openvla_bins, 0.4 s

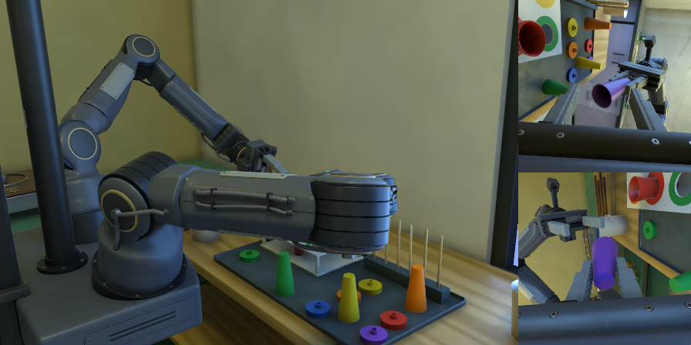R 90 62 1135, -54 9 84, 21 98 4, 29. L 46 28 1247, 57 51 -64, 16 -84 -52, 63. Base. Camera 1380, -4 -96 -28

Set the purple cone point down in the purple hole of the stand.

128 114 120 168 117 156 57 119 124 99 85 138 97 146 128 128 128
